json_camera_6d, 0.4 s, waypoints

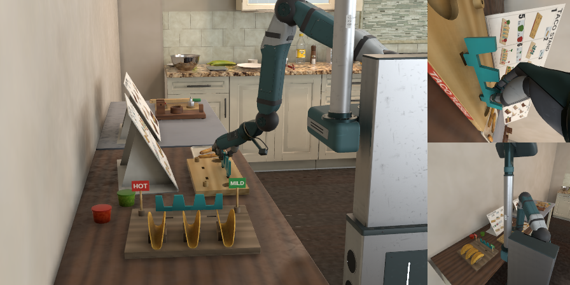R 37 47 1930, -12 53 84, -99 -3 -12, 4, tips 15 37 125, 21 55 126, 4 56 125. Base. Camera 597, -1 -97 -25
{"arm": {"position": [0.037, 0.047, 1.930], "rotation": [0.042, 0.846, -0.531, -0.992, -0.027, -0.121], "gripper": 0.004, "thumb": [0.015, 0.037, 0.125], "index": [0.021, 0.055, 0.126], "middle": [0.004, 0.056, 0.125]}, "base": [0.000, 0.000, 0.000]}

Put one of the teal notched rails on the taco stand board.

{"arm": {"position": [0.037, 0.055, 1.931], "rotation": [0.044, 0.847, -0.530, -0.992, -0.025, -0.121], "gripper": 0.000, "thumb": [0.016, 0.046, 0.123], "index": [0.021, 0.047, 0.123], "middle": [0.004, 0.054, 0.123]}, "base": [0.000, 0.000, 0.000]}
